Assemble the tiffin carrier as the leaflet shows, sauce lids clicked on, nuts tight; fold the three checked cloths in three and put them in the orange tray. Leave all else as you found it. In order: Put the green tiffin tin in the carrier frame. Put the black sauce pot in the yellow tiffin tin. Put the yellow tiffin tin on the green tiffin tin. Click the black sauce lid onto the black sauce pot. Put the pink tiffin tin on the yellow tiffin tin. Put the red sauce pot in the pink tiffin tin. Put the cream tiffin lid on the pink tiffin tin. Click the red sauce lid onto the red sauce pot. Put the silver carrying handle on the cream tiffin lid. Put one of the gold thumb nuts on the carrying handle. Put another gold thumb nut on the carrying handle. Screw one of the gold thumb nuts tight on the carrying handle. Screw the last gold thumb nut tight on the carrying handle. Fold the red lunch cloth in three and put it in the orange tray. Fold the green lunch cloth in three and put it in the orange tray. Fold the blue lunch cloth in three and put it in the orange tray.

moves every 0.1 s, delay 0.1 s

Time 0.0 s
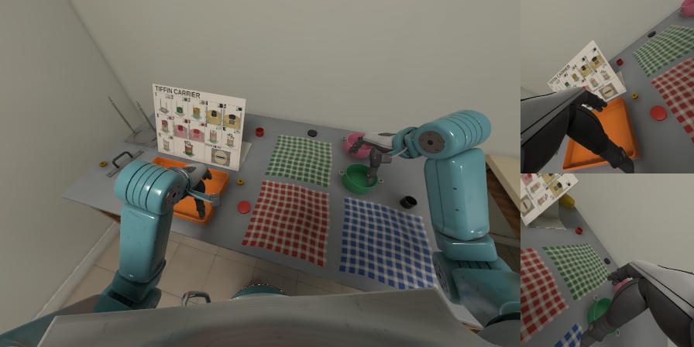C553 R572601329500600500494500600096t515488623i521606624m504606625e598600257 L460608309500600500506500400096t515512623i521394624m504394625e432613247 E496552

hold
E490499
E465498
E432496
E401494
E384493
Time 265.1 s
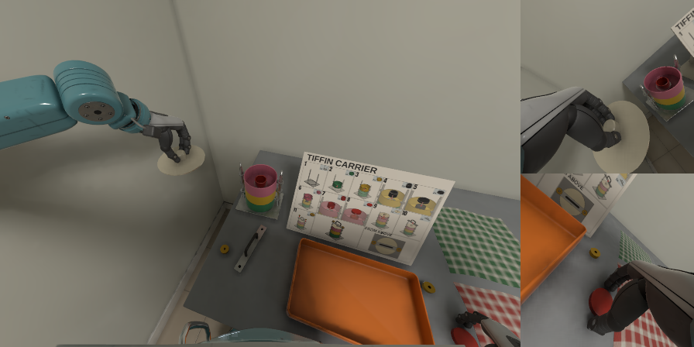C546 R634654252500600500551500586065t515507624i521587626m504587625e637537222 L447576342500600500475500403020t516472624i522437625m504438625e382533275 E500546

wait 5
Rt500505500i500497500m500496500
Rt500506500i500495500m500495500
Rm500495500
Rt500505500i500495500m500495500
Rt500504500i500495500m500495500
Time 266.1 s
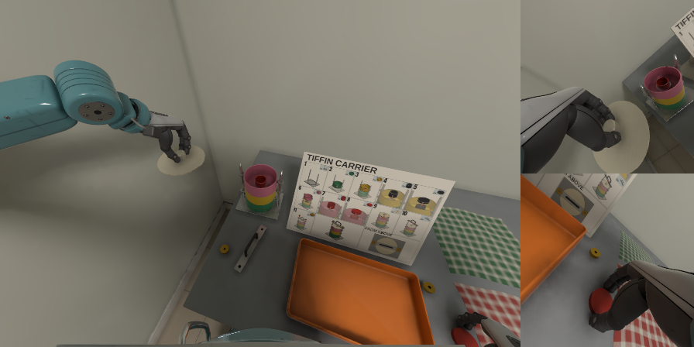C546 R634654252500600500551500586055t515512624i521583625m504582625e637537222 L447576342500600500475500403020t516472624i522437625m504438625e381533275 E500546

Rt500504500i500495500m500495500
Rt500504500i500495500m500495500
R500501500t500504500i500495500m500495500 Lt501485496
R500502500t500499500i500495500m500501500
Rt500501500i500499500m500499500
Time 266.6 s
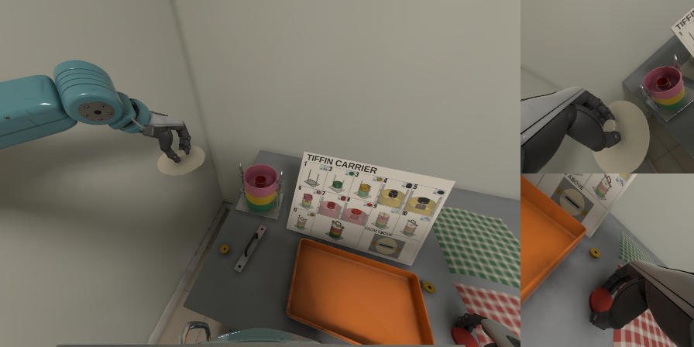C546 R634654252500600500551500586047t515515625i521577626m504577625e637537222 L447576342500600500475500403020t516472624i522437625m504438625e381533275 E500546

Rt500508499i500495499m500497499
Rt501516498i500491499m500494499
Rt501520496i500488498m500493498
hold
Rt501519497i499488498m500492499
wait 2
R500494500
R499488500t501516497i500490498m501494498
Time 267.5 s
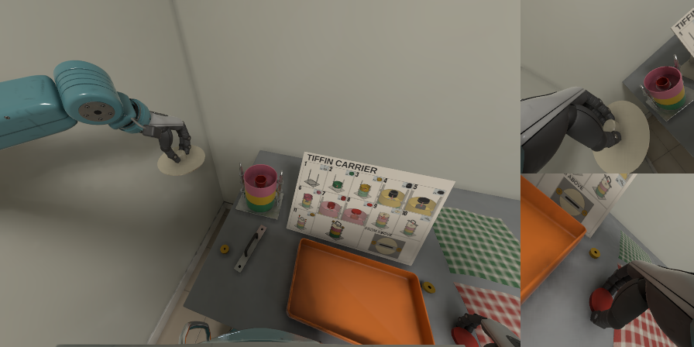C546 R634654252500600500551500586044t515517624i521576625m504576626e637536221 L447576342500600500475500403020t516472624i522437625m504438625e382534275 E500546

R496480504t501513498i500492499
R492474509t500511498i500493499m500495498
R485474519t500510498i499494499m500496499
R478478527t500510499
R472482531t500509499i500495499
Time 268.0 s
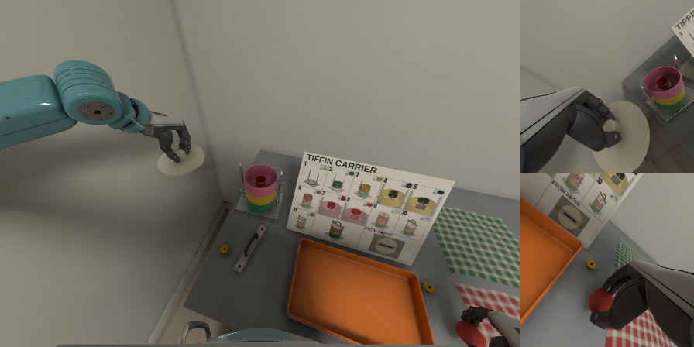C546 R629642257500600500551500586044t515516624i521575625m504576625e635527216 L447576341500600500475500403020t516472624i522437625m504438625e381533275 E500546

R469486530
R465491528500498500500t501509499i500496500m500497500
R463495526500495500500
R462498524500494500500t501508499
R461499524500495501500t500508499
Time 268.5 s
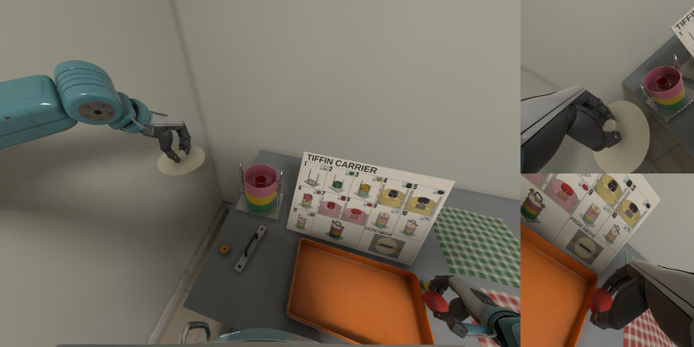C546 R611637272500600499547500588045t515516624i521576626m504576626e637534224 L447576342500600500475500403020t516472624i522437625m504438625e381533275 E500546

R460499524501495501500
R461499524501495500500
R461499523500495500500
R461499523500495500500
R461499523500495500500
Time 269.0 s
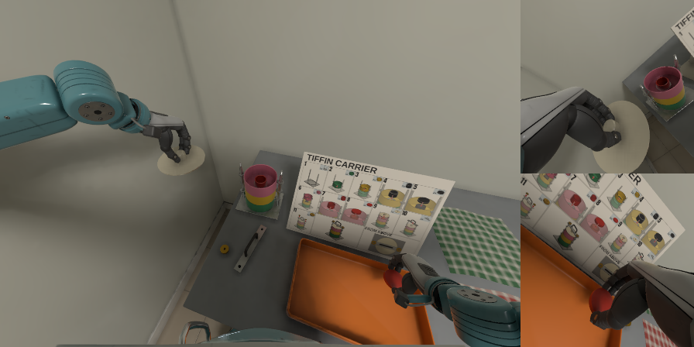C546 R592636283500600500540500592045t515516624i521576626m504576626e637547235 L447576342500600500475500403020t516472624i522437625m504438625e381533275 E500546

R461499523500495500500
R460498522500495500500
R460496522500496500500e482526539
R459494520500496500500e479523540
R459492519500496500500
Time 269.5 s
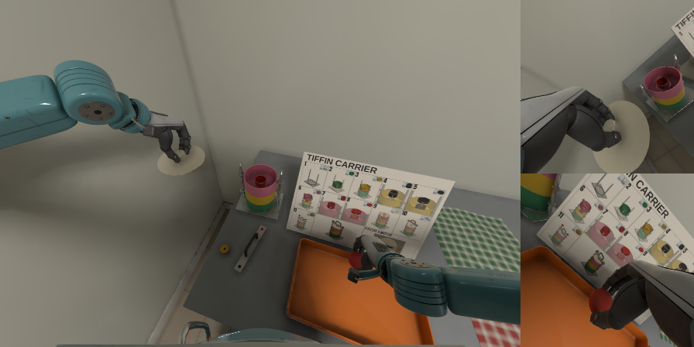C546 R571635295500600499532501595045t515516624i521576626m504576626e630563253 L447576342500600500475500403020t516472624i522437625m504438625e381533275 E500546

R459492518500496500500
R459492518501496500500
R459491518501497501500
R459491518500497501500e467511533
R459491518500496500500e465508532
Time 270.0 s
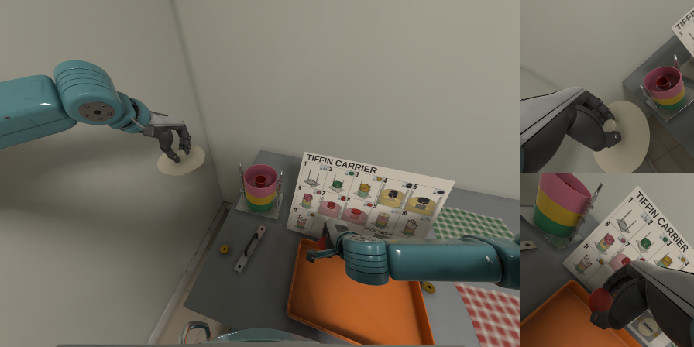C546 R547630305500600500525500597045t515516624i521576626m504576626e612574276 L447576342500600500475500403020t516472624i522437625m504438625e381533275 E500546

R459491518500496500500e464506529
R461488519500496500500e465503526
R463484520500496500500e467499524
R467479521500496500500e470494522
R470475522500496501500e473490520
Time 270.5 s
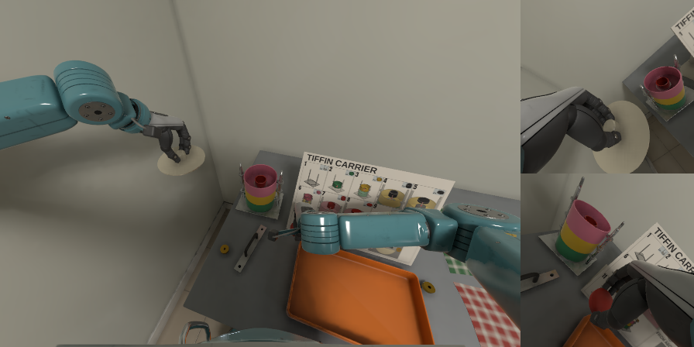C546 R529625314500600499518501598045t515516624i521576626m504576626e597576287 L447576342500600500475500403020t516472624i522437625m504438625e381533275 E500546

R473472523501496501500e476487519
R474471523501496500500
R474471523500497500500
R474471524500497500500
R475472526500496501500
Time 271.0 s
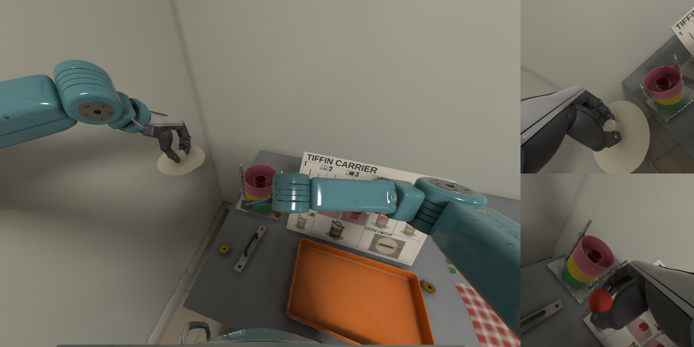C546 R513610326500600500512500599045t515516624i521576626m504576626e584569297 L447575341500600500475500403020t516472624i522437625m504438625e381533275 E500546

R478475529500495501500
R483481535501496500500
R487487540501497500500e484484508
R491494543501497500500e486486506
R494500543500496500500
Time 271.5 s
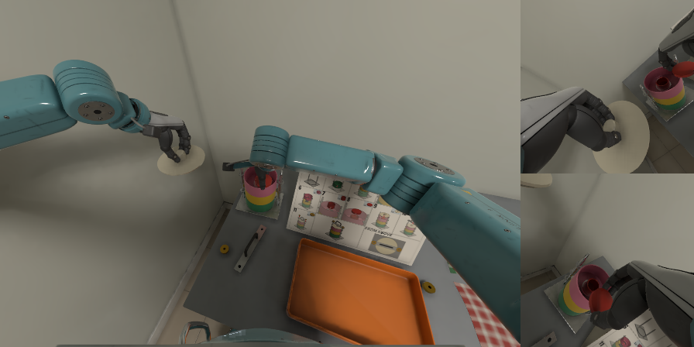C546 R503599343500600499505501600045t515516624i521576626m504576626e573561303 L447575341500600500475500403020t516472624i522437625m504438625e381533275 E500546

R497512534501497501500
R499522522501499501500
R500524512
R500518506
R500510502
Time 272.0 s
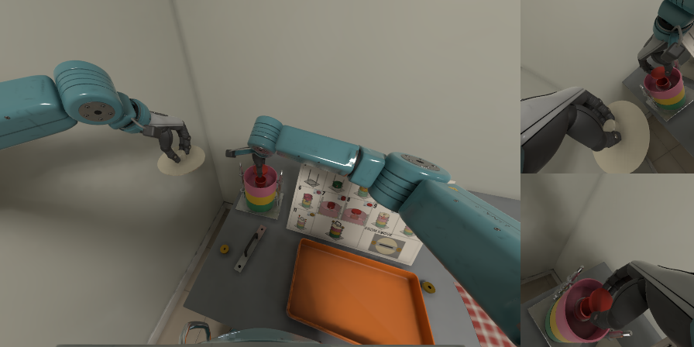C546 R501605358500600499501501600045t515516624i521576626m504576626e567561303 L447576342500600500475500403020t516472624i522437625m504438625e381533275 E500546

hold
R501501500
hold
hold
R500502500
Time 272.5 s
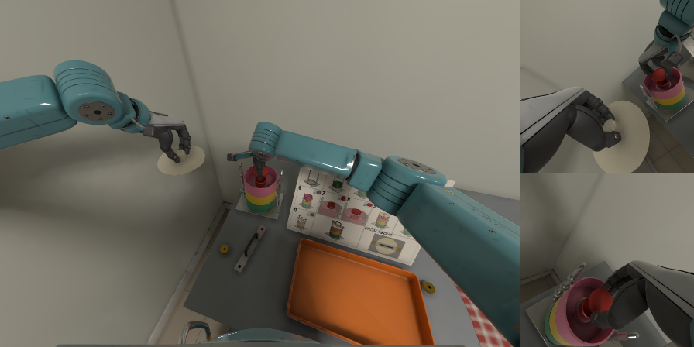C546 R501608359500600500501500600045t515516624i521576626m504576626e567563303 L447576342500600500475500403020t516472624i522437625m504438625e381533275 E500546

R500506500
R500510500
R500512500500500499500
R500513501
R500513501
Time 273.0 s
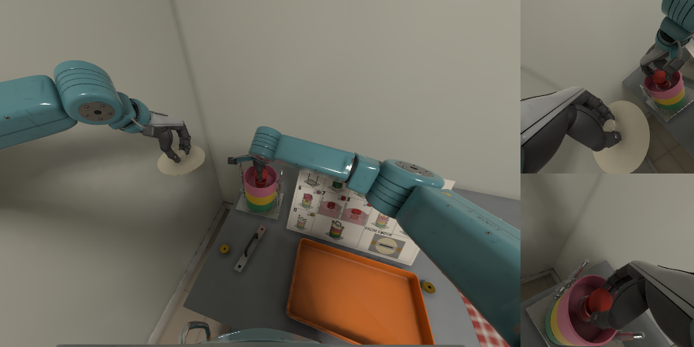C546 R501612359500600500501500600045t515516624i521576626m504576626e567565302 L447576342500600500475500403020t516472624i522437625m504438625e381533275 E500546

R501511500
R500508500
R500504500
hold
hold
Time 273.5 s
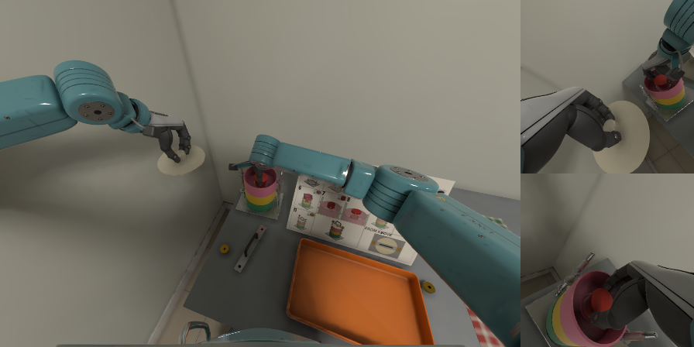C546 R501616359501600500501500600045t515516624i521576626m504576626e566567301 L447576342500600500475500403020t516472624i522437625m504438625e381533275 E500546

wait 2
R500501500
hold
R500502500
R500502500
R500502500
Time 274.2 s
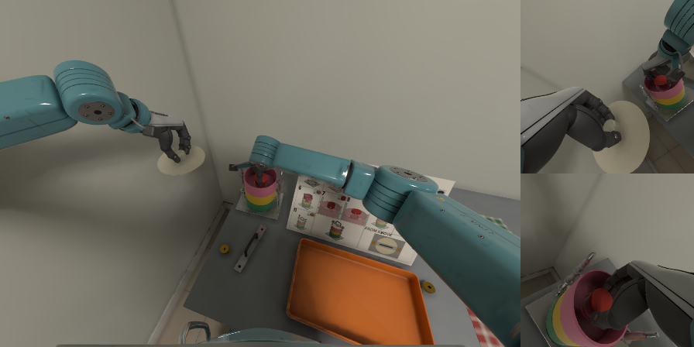C546 R501617359501600500501500600045t515516624i521576626m504576626e566567301 L447576342500600500475500403020t516472624i522437625m504438625e381533275 E500546

R500503500
R500504500
R500500500
hold
hold
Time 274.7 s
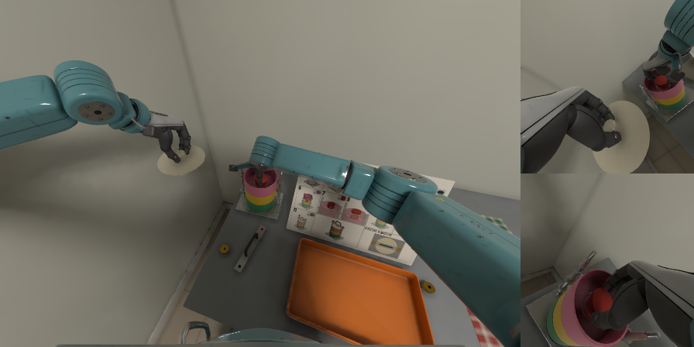C546 R501617359500600500501500600045t515516624i521576626m504576626e566567301 L447576342500600500475500403020t516472624i522437625m504438625e381533275 E500546

hold
Rt502507499i499496499m501496498
hold
hold
hold
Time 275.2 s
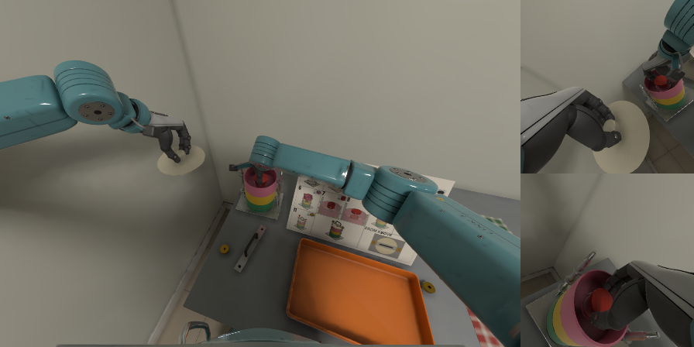C546 R501617359501600500501500600045t516515624i521576625m504576625e566567301 L447576342500600500475500403020t516472624i522437625m504438625e381533275 E500546

hold
hold
R499500500
hold
R499501500
hold
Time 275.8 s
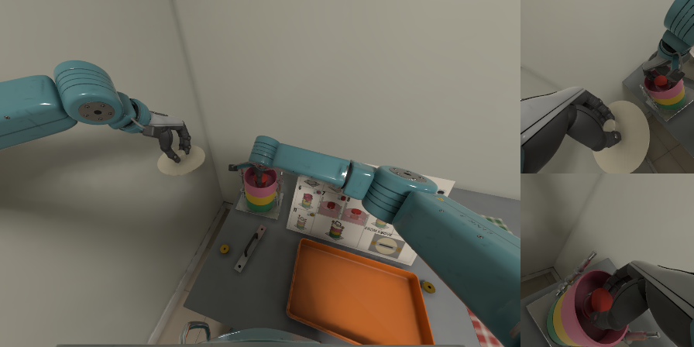C546 R501617359501600500501500600045t516515624i521576625m505575625e566567301 L447576342500600500475500403020t516472624i522437625m504438625e381533275 E500546

R500503500t500508500m500497500
R500503500
R500504500
R500500500
hold
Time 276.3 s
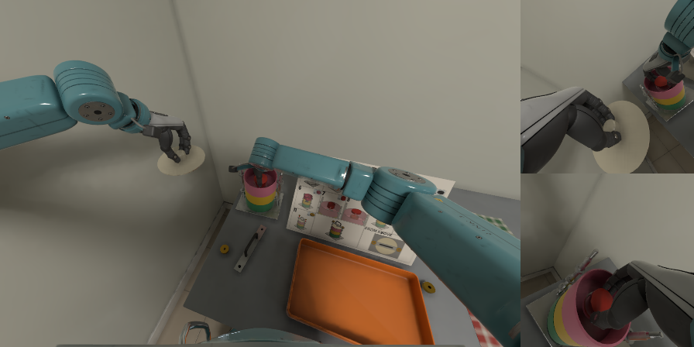C546 R501618359501600500501500600045t515515625i520575625m504576625e566568301 L447576342500600500475500403020t516472624i522437625m504438625e381533275 E500546

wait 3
Lt500485496m500507497
hold
hold
R500501500
R500502500
R500502500
R500502500
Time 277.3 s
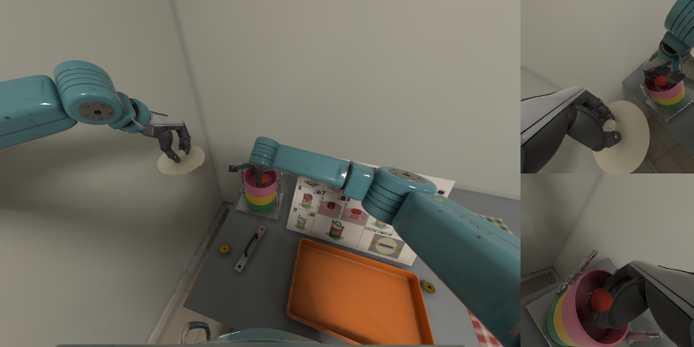C546 R501618359501600500501500600045t515516625i520576625m504576625e566568301 L447576342500600500475500403020t516472624i522437625m504438625e381533275 E500546

R500502500
R500502500
R500500500
hold
hold
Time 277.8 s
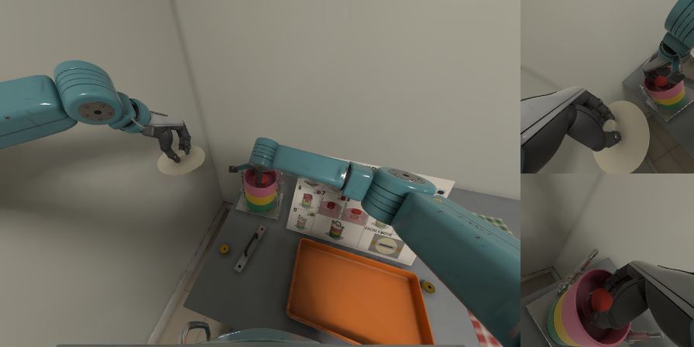C546 R501618359501600500501500600045t515516625i520576625m504576625e566568301 L447576342500600500475500403020t516472624i522437625m504438625e381533275 E500546

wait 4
Rt500516497i500492499m500494498
Rt501526494i500485497m500491497
Rt502533491i500480496m500488497
R500501500
R500503500t502532491i499480495m501487497
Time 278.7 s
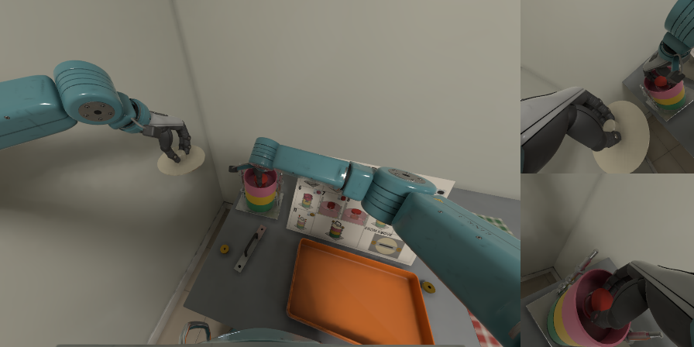C546 R501618359501600500501500600042t515517624i521575625m504575625e566568301 L447576342500600500475500403020t516472624i522437625m504438625e381533275 E500546

Rt502531491i499481495m501487496
R501507500t503530491i499481495
R501508500
R501509499
R501510499
